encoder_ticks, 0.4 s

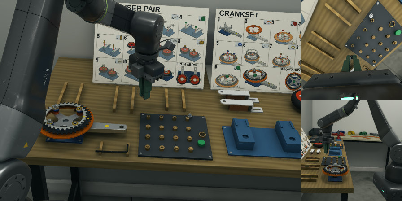R joints 31 43 76 0 61 23, 493 -342 105, 0 0 -100, -81 -59 0, 9. Torso joints 478. Base. Camera -441 -231 737, 81 -11 -57, -10 -99 5
2406,2537,2917,2048,2737,2306,9,478,0,0,2048

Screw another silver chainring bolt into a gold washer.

2349,2493,2994,2047,2703,2175,0,478,0,0,2048
